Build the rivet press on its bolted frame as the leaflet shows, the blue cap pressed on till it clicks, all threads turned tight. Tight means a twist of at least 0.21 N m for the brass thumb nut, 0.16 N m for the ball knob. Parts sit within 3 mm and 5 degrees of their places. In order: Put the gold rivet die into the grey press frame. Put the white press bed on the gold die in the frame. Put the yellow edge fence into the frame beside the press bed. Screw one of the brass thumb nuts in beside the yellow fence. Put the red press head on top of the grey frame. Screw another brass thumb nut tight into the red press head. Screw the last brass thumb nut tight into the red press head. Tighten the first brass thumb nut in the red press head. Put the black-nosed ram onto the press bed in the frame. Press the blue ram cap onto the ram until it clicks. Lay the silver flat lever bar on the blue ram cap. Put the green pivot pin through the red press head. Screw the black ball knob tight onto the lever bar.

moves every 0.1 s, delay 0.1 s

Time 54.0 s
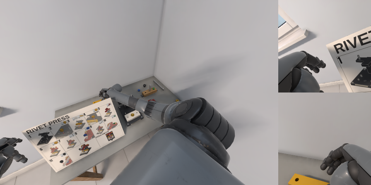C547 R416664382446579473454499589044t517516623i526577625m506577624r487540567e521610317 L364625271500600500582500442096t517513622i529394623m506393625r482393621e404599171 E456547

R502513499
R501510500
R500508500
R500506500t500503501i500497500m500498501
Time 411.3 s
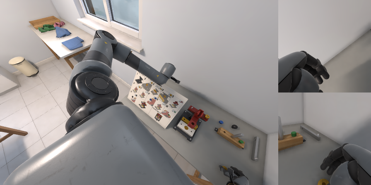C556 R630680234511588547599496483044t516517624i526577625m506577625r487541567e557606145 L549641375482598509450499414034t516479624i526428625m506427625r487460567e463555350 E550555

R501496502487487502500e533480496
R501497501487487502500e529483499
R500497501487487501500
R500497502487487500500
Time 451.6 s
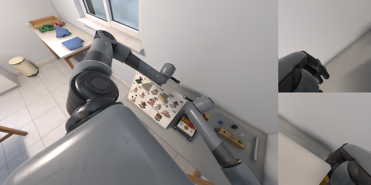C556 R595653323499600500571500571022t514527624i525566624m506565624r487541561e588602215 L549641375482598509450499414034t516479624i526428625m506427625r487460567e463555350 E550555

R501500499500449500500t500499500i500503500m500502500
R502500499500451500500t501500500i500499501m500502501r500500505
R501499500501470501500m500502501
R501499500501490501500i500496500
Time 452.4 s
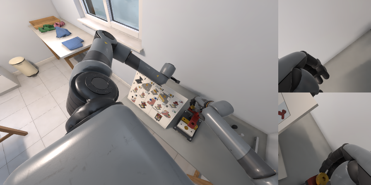C556 R595653322499600500513500599020t516529623i525567624m506565623r487541565e600591209 L549641375482598509450499414034t516479624i526428625m506427625r487460567e462555350 E550555

R498499502500550500500r500500497e472526513
R499499502500548499500t504523492i499488497m500491497
R499500502500531499500t502508498i500496499m500497499r500500501
R500500501500509499500t502499500i500501500m500500499
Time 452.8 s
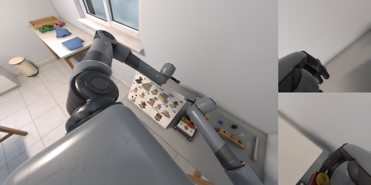C556 R595653322499600500572501570019t513530623i525566624m506564623r487541562e590601214 L549641376482598509450499414034t516479624i526428625m506427625r487460567e463555350 E550555

R500500501500481500500t502499500i500502500m500501500
R500500500500459500500t502499500i500503500m500502500e526483482
R500500499500450500500t501500500
R501499499500452500500t502500500i500499500m500502501r500500503
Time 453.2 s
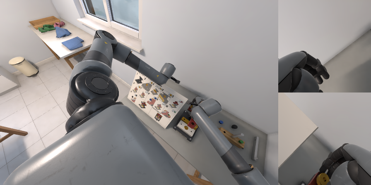C556 R595653323500600500542500591024t515527623i525568624m506566623r487541564e593599211 L549641376482598509450499414034t516479624i526428625m506427625r487460567e462555350 E550555

R501498501501470501500m500502501
R501499501i500497501
Rt501500500i500497500
R500500499500504500500t501507499i500499500m500497499
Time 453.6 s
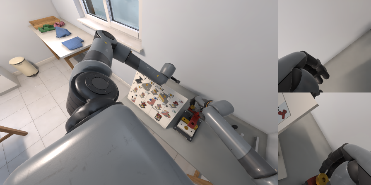C556 R595653322499600501507499600025t517526623i525567625m506568624r487541567e600591209 L549641375482598509450499414034t516479624i526428625m506427625r487460567e462555350 E550555

R500501499500521500500t502521494i499493497m500490496r500500497
R499501500500540500500t502526492i499490497m500488496e478524505
R499500501500550500500t502519494i499491497m500493497r500500497
R499499502500549499500t502514496i499493498m500495498
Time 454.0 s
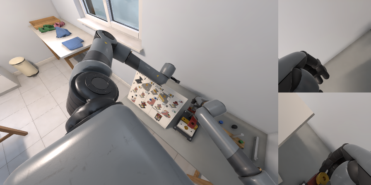C556 R595653322499600501545500589019t516530623i525567624m506564623r487541564e596597210 L549641376482598510450499414034t516479624i526428625m506427625r487460567e462555350 E550555

R499499502500531499500t501505499i500498499m500498499r500500501
R500499502500509499500t501499500i500501500m500501500
R500500501500481500500t501499500i500502500m500501500e513492491
R501500500500459500500t501499500i500503500m500502500
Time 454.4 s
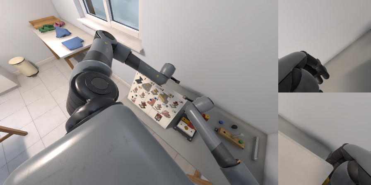C556 R595653323499600500571500570023t515527623i525567624m506566623r487541565e588603215 L549642375482598509449499414034t516479624i526428625m506427625r487460567e463555349 E550555

R501500499500449500500i500502500
R501499499501451500500t501500500i500500501m500500501r500500502e530468491
R502498500501470501500i500498501m500502501
R501499500500490501500i500497500
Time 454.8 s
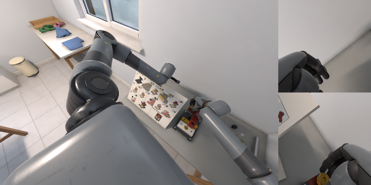C556 R595653322500600501511499599025t516526623i526569624m506567624r487541566e599593209 L549641376482598510449499414034t516479624i526428625m506427625r487460567e462555350 E550555

Ri500500499m500501500
R500499500500504500500t501514496i500494498m500493498r500500498
R500499500500521500500t503528490i499488496m500486495r500500497
R499500501500540500500t504531488i499486496m500485494
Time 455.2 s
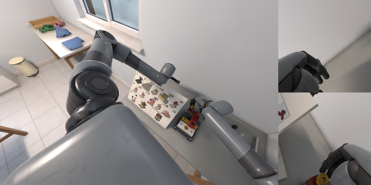C556 R595653322499600500514500599021t517529623i525566624m506565623r487541566e601591209 L549641375482598509450499414034t516479624i526428625m506427625r487460567e463555350 E550555

R499500502500550499500t505532486i499484495m500487494r500500497
R499499502500548499500t504525491i499488497m500490496
R500499502501531499500t501509498i500496499m500497499r500500501
R500499502501509499500t500499500i500501500m500501500
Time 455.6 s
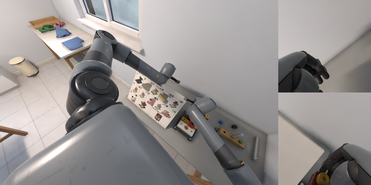C556 R595653323499600500572501570019t516530623i525566624m506564623r487541563e590602214 L549641376482598510450499414034t516479624i526428625m506427625r487460567e463555350 E550555

R500500501500481500500t501499500i500502500m500502500
R501500500500459500500t501499500i500503500m500502500e527481482
R501500499500450500500
R502499499500451500500t500500501i500500501m500502501r500500502
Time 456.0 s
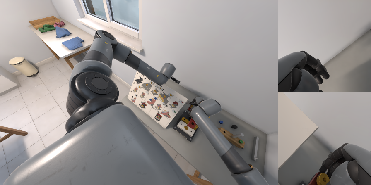C556 R595653323499600500543500590024t516526623i525568624m506567623r487541565e593599211 L549641376482598509450499414034t516479624i526428625m506427625r487460567e463555350 E550555

R501499500501469500500i500498501
Rm500502501
Rt501507499i500498500m500498500
Rt502521494i499492498m500492497r500500498
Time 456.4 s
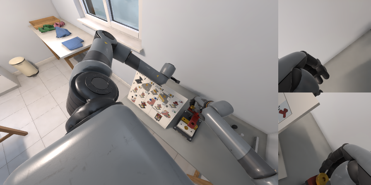C556 R595653322500600501507499600025t516526624i525567625m506568624r487541566e600591209 L549642375482598509450499414034t516479624i526428625m506427625r487460567e462555350 E550555

Rt504532488i499487496m500486495r500500497
Rt503528490i499488496m500489496
R500499501500503500500t503522492m500491497r500500497
R500499502499521500500t502519494i499489497m500493498r500500497
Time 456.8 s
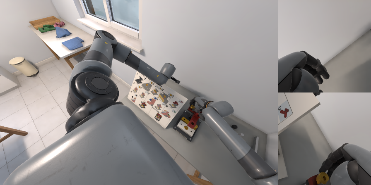C556 R595654322499600501508499600019t516530623i525566624m506564623r487541564e600591209 L549641376482598510450499414034t516479624i526428625m506427625r487460567e462555350 E550555

R499500502499541500500t502517495i499492498m500494498
R499499501500550500500t502515496i500494499m500496499r500500497
R500499501501548499500t502511497i500496499m500497499e472521519
R500500502501532499500t501504499i500498499m500498499r500500501
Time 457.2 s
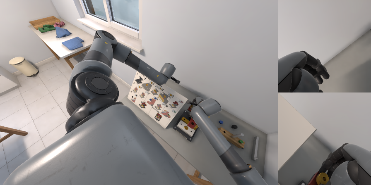C556 R595653322498600500561501579020t515529623i525566625m506565624r487541560e592600212 L549641376482598510450499414034t516479624i526428625m506427625r487460567e463555350 E550555

R500500501500509499500t500499500i500500499m500500499
R500499500500481500500t501499500i500501500m500501500
R501500500500459500500t501499500i500502500m500502500e526482482
R501500499500450500500t501499500i500503500m500502500
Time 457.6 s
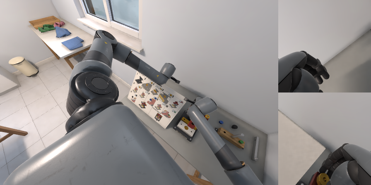C556 R595653322499600501559500581024t516526624i525567624m506566623r487541562e590601213 L549641375482598509449499414034t516479624i526428625m506427625r487460567e463555350 E550555

R501499499500451500500t501502500i500499500m500502501r500499505
R501498500501469501500t501507499m500499500
Rt502520494i499491498m500493498r500500502
Rt504532488i499486496m500486495r500500497
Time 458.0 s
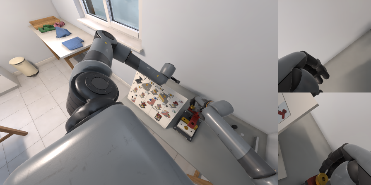C556 R595653322499600501507499600023t516527624i525567624m506567624r487540566e600591209 L549641375482598509450499414034t516479624i526428625m506427625r487460567e462555350 E550555

R499500500500504500500t504532487i499485495m500487495r500500497
R499500501500522500500t504529489m500489496r500500497
R499500502499541500500t505525491i499486496m500491497r500500497
R499500502500550500500t505523492i499488497m500493497e472526515
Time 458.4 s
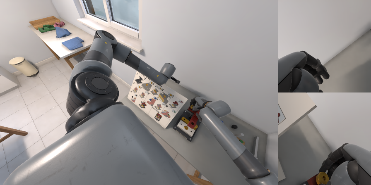C556 R595653322499600501528500596018t515530623i525566624m506564623r487540562e598594209 L549641376482598510450499414034t516479624i526428625m506427625r487460567e462555350 E550555

R499500502500549499500t504516495i499493498m500495498
R499500502500532499500t501506498i500498499m500498499r500500501
R500500502500509499500t499500500i500501500m500501500r500500502
R500500501500481500500t500499500i500501500m500501500
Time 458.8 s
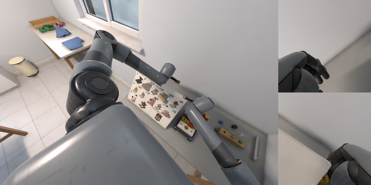C556 R595653322499600500574500567021t514529623i525566624m506564623r487540561e588602215 L549641375482598509450499414034t516479624i526428625m506427625r487460567e463555350 E550555

R500500500500459500500i500502500m500502500e525483482
R501500500500450500500t501499500i500503500m500502500
R501499499501452501500t502501500i500499500m500502501r500500505
R501498500501470501500m500502501
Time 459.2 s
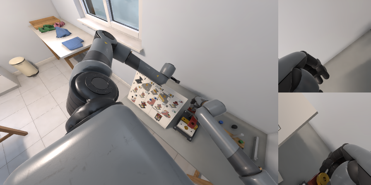C556 R595654323500600500525500597025t515526623i526569624m506567623r487540562e596596210 L549641376482598510449499414034t516479624i526428625m506427625r487460567e462555350 E550555

Rt502501500i500497501m500502501
Ri500497500
R500500500500504500500t502512497i500497499m500495499r500500499
R499501500500521500500t503524492i499491497m500489496r500500497
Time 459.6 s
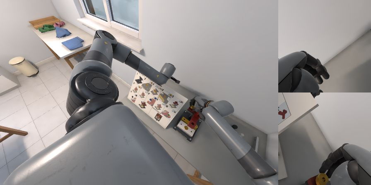C556 R595653322499600501508499600025t516526624i525566625m506569624r487540567e600591209 L549641375482598509450499414034t516479624i526428625m506427625r487460567e462555350 E550555

R499501500500540500500t504532487i499487495m500485494e479525505
R499500502500550500500t504529489i499487496m500489496r500500497
R499499502500549499500t504521493i499489497m500492497
R499499502500532499500t502507498i500497499m500498499r500500501
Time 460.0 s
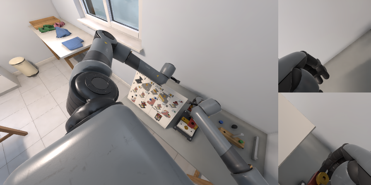C556 R595653323498600500561501579018t514530623i525566624m506564623r487540564e593599212 L549641376482598510450499414034t516479624i526428625m506427625r487460567e462555350 E550555

R500499502500509499500t501499500i500501500m500501500
R500499501500481500500t501499500i500502500m500502500e513492491
R500500500500459500500t501499500i500503500m500502500
R501500500501449500500t501499500m500502500e531473483
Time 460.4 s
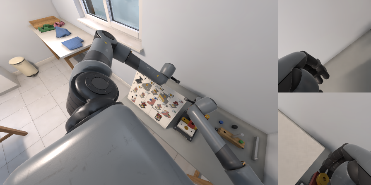C556 R595653323499600500559500581023t515527623i525568624m506566623r487540565e590601213 L549641375482598509450499414034t516479624i526428625m506427625r487460567e462555350 E550555

R501499500501451501500t502499501i500499501m500502501r500500502
R501498500501470501500m500502501
R501499500500490500500i500497501
Rt501507498i500497499m500498499
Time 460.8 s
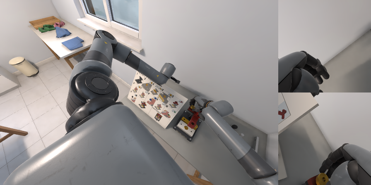C556 R595653322499600501508499600026t517526624i525568625m506568624r487540567e600591209 L549641375482598509450499414034t516479624i526428625m506427625r487460567e462555350 E550555

R500499500500504500500t502522494i499491497m500490497r500500498
R500500500500522500500t503533487i499485495m500484494r500500497
R499500501500540500500t504532487i499485495
R499499502500550500500t504529489m500489496r500500497
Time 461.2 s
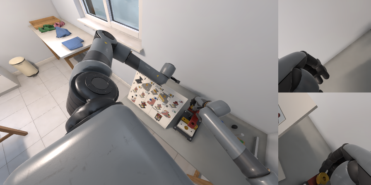C556 R595654322499600500529500596019t516530623i525566624m506564623r487540565e599593209 L549641376482598510450499414034t516479624i526428625m506427625r487460567e462555350 E550555

R499499502501548499500t503521493i499489497m500492497
R500499502501531499500t501507498i500496499m500497499r500500501
R500499501500509500500t501500500i500501500m500501500
R500499500500481500500t501499500i500502500e514491492
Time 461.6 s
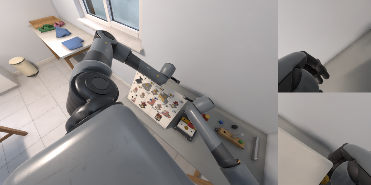C556 R595653322499600501574500567020t515529623i525566624m506565623r487540563e588603215 L549641375482598509450499414034t516479624i526428625m506427625r487460567e463555350 E550555

R501500500500459500500t501499500i500503500m500502500
R501500499500449500500t500499500i500503500m500502500
R501499499500451500500i500499500m500502501r500500502e529468492
R501498500501470500500t501506499m500499500
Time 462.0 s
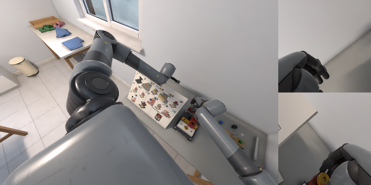C556 R595654322499600500525500597025t516527623i526569624m506567624r487540565e596596210 L549641376482598510449499414034t516479624i526428625m506427625r487460567e462555350 E550555

Rt502520494i499491498m500492497r500501499
Rt504533487i499486495m500485494r500500497
R500499501500504501500i499486495
R500500502500521500500t504532487i499485495m500487495r500500497
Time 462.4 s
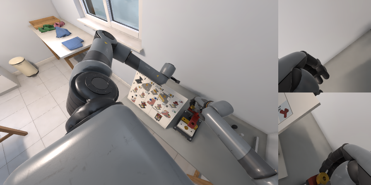C556 R595654322499600501509499600019t516530623i525566624m506564623r487540564e601591209 L549641376482598509450499414034t516479624i526428625m506427625r487460567e462555350 E550555

R500500502500540500500t504531488r500500497
R500499502500550500500t505529488i499487496m500489496
R500499502500548499500t504521493i499491498m500492497e472521520
R500500502500531499500t502507498i500497499m500497499r500500501
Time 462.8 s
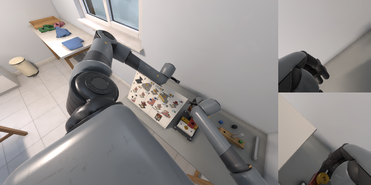C556 R595653323498600500561501579019t515530623i525566624m506565623r487540561e592600212 L549641376482598510450499414034t516479624i526428625m506427625r487460567e463555350 E550555

R501500501501510499500t500499500i500501500m500500499
R501500501500482500500t501499500m500501500
R501500500500459500500t501499500i500502500m500502500e525482482
R501500499500449500500t500499500i500503500m500502500
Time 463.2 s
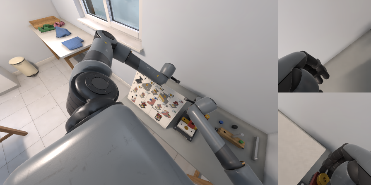C556 R595653323499600500559501581023t515527623i525567624m506566623r487540562e590601214 L549641375482598509449499414034t516479624i526428625m506427625r487460567e463555350 E550555

R502500499501451500500t501501500i500500501m500503501r500500505
R501499500501470500500t501500500i500498501
hold
R499499500500498501500t501506499m500499500
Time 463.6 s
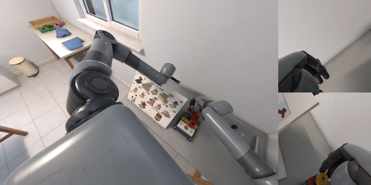C556 R595654322500600501508499600026t516526623i525567625m506569624r487540566e600591209 L549641375482598509450499414034t516479624i526428625m506427625r487460567e462555350 E550555

Rt502521494i499493497m500492497r500500498
Rt504533488i499486495m500485495r500500497
Rt505534486i499485495m500486495
R500499501500504500500t505531487i499484495r500500497
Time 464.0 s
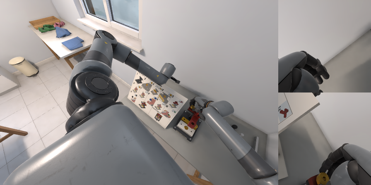C556 R595654322499600501507499600019t516530623i525566624m506565623r487540564e600591209 L549641376482598510449499414034t516479624i526428625m506427625r487460567e462555350 E550555

R500500501500522500500t505529488i499485495m500489496r500500497
R499500502500541500500t504526491i499486496m500491497
R499500502500550499500t504523492i499489497m500493497r500500497e472526514
R500500502500549499500t503516495i499493498m500495498
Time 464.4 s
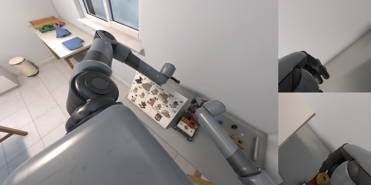C556 R595653323498600501545500589019t516530623i525566624m506565623r487540561e595597210 L549641376482598510450499414034t516479624i526428625m506427625r487460567e463555350 E550555

R500500502500531499500t501506498i500498499m500498499r500500501
R501500501500509500500t501500500i500501500m500499500
R501500500500482500500t501499500i500502500m500501500
R501500500500460500500t501499500i500503500m500501500e525483482
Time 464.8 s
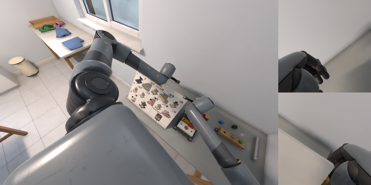C556 R595653322499600501571501570022t515527623i525566624m506565623r487540561e588602215 L549641375482598509450499414034t516479624i526428625m506427625r487460567e463555350 E550555

R501500500500449500500t500499500i500503500m500503500
R501499499500451500500t501500500i500499500m500502501r500500505
R501498500501470500500
R501499500501490501500i500497501m500502501
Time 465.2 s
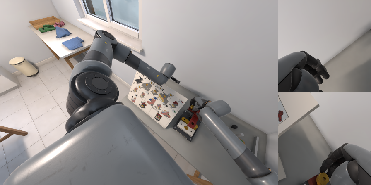C556 R595653322500600500511500599026t516526623i525568624m506568624r487540564e599593209 L549641376482598509449499414034t516479624i526428625m506427625r487460567e462555350 E550555

Ri500497500
R500500500500504500500t501512497i500497499m500495498r500500499
R499500500499522500500t503524493i499491497m500488496r500500497
R499500500500540500500t504533487i499487495m500484494
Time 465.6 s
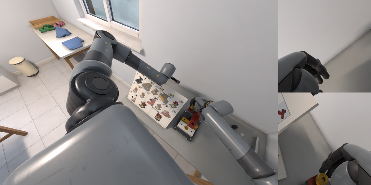C556 R596653322499600500514500599022t516528623i525566624m506567624r487540566e600591209 L549641375482598509450499414034t516479624i526428625m506427625r487460567e462555350 E550555

R499500502501549500500t505533487i499484495m500487495r500500497e472526513
R498499502500548499500t504524491i499488496m500491496
R499499502500532499500t502508498i500496499m500498499r500500501
R500500502500509499500t501499500i500501500m500501500
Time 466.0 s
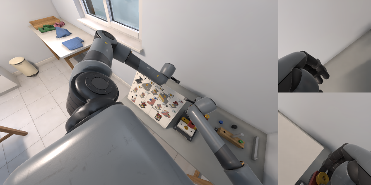C556 R595654322499600500572500570018t514530623i525566624m506564623r487540563e590601214 L549641376482598510450499414034t516479624i526428625m506427625r487460567e463555350 E550555

R500499502500481500500t501498500i500502500m500502500
R500500501500459500500t501499500i500503500m500502500e526482482
R500500500501450500500t501499500m500502500
R502499499500452501500t502500501i500500501m500503502r500500502
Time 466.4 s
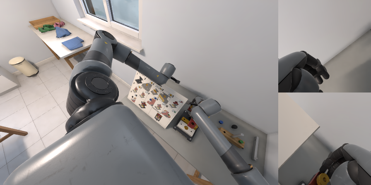C556 R595654323500600500543500590024t515527623i525568624m506566623r487540564e593599212 L549641376482598509449499414034t516479624i526428625m506427625r487460567e462555350 E550555

R502498500500469501500i500497501
Rt501500500m500502501
R499500500t501507498i500498499m500497499
R499500499501504500500t502520494i499493497m500490496r500500498
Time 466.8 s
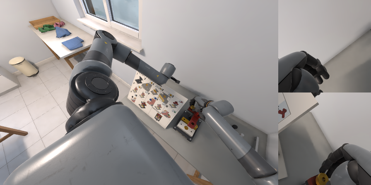C556 R595654322499600500507500600026t516526624i525567625m506569625r487540566e600590209 L549641375482598509450499414034t516479624i526428625m506427625r487460567e462555350 E550555

R499500500500522500500t504531488i499487495m500485494r500500497
R499500501500541500500t504532487i499485495m500487494
R499499502500550500500i499484495m500488495r500500497e472526513
R499499502500548499500t504523492i499488497m500491497
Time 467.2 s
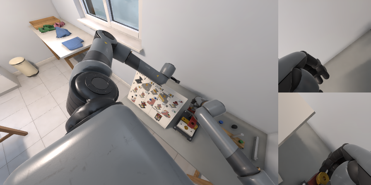C556 R595654322498600500546500589019t515530622i525567624m506564623r487540564e595597210 L549641376482598510450499414034t516479624i526428625m506427625r487460567e462555350 E550555

R499499502500531499500t502508498i500496499m500497499r500500501
R500499502500509499500t502499500i500501500m500501500
R500499501500481500500t502499500i500502500m500501500
R500499500500459500500t502499500i500503500m500502500e526483481
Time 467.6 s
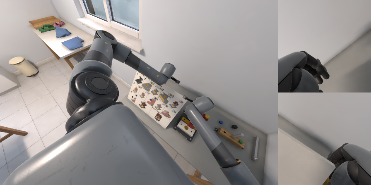C556 R595654323499600500571501570022t514528623i525567624m506565623r487540564e588602215 L549641375482598509450499414034t516479624i526428625m506427625r487460567e463555350 E550555

R501500499501450500500
R502500499501451500500t501499501i500499501m500502501r500500503
R501499500501469500500i500497501m500502501
hold
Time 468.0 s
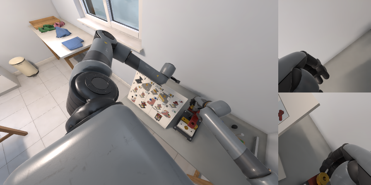C556 R595653322500600501511499599025t516526623i525568625m506568624r487540566e599593209 L549641376482598510449499414034t516479624i526428625m506427625r487460567e462555350 E550555

Rt501507498i500498499m500498499
R500499500499504501500t502522494i499491497m500490497r500500497
R500500500499522501500t502525492i499490497m500488496
R499500501500540500500t503524492i499489497
